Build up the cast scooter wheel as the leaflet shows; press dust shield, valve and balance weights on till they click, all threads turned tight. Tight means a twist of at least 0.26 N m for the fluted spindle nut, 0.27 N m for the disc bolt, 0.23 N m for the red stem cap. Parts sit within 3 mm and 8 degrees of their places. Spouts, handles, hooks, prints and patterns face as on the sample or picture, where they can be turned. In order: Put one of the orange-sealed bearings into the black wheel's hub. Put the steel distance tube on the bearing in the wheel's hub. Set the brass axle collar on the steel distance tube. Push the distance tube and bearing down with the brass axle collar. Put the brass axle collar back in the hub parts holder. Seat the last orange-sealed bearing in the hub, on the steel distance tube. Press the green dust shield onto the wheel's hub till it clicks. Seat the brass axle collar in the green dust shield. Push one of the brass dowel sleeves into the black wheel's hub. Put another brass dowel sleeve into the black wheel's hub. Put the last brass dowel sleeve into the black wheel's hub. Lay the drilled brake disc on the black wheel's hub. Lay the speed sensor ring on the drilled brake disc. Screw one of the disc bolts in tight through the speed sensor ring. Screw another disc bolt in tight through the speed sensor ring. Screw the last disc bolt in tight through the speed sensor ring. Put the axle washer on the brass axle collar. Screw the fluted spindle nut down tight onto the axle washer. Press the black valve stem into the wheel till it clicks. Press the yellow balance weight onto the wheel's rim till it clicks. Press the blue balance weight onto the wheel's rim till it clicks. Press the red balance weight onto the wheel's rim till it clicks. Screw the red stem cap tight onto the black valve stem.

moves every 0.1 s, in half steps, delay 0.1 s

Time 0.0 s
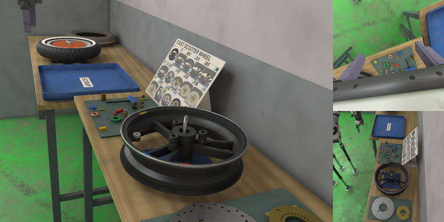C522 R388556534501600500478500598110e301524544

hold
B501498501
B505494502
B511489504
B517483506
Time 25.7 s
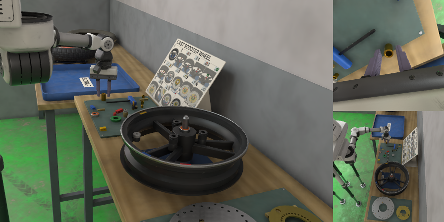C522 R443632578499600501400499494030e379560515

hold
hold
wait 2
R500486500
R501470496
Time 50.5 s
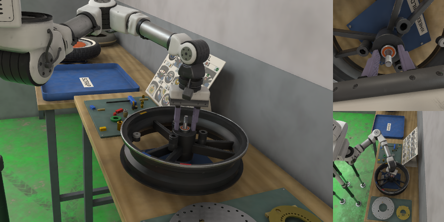C522 R524608463500600500400500493040e452536518

R500492500
R500488500
R500488500
R500492500
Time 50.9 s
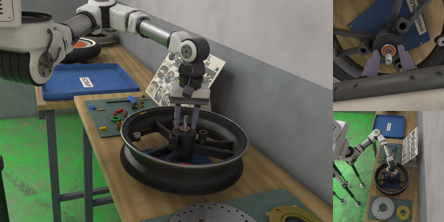C522 R524606463500600500400500493040e452535518

R500496500
hold
R500500500500500500477
hold
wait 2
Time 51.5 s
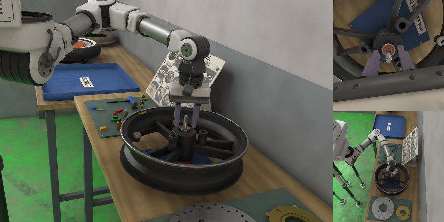C522 R524605463500600501400500493039e452535518

hold
hold
hold
R500506500
R500512500
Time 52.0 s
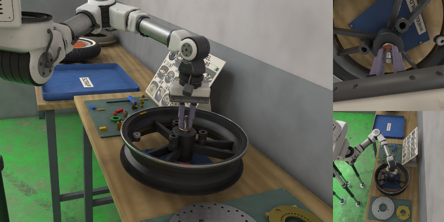C522 R524606463500600501400500493017e452535518

R500518500
R500520500
R499528502
R499538502
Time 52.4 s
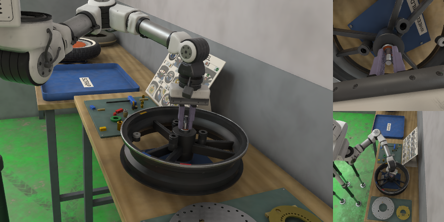C522 R524607463501600501400501493017e452536518

R499544502
R500542500
R499536502
hold
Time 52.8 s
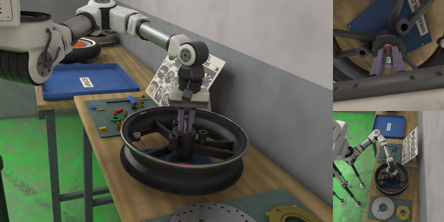C522 R524609463500600501400501493017e453537518

hold
R499522502
R499506502
R499474502
R499440502
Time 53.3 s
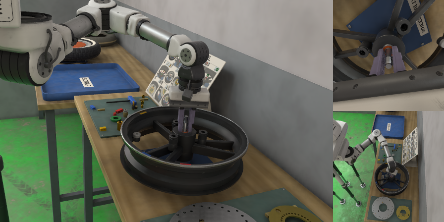C522 R524609463500600500400500493017e452536518

R500424500
R497432503500500500537
R484446520500498500500
R464462540500494500500
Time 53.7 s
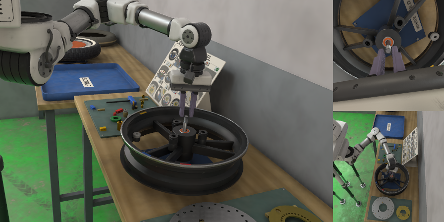C522 R523594464500600500400500493018e448529517

R446490559500490500500
R434516571500488500500
R432528577500486500500
R432528577500486500500
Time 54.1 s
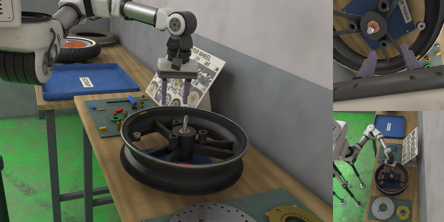C522 R511593478501600500401501485054e428530522

R430528576499486502500
R430528576499486502500
R430528578502486501500
R432528579502486501500
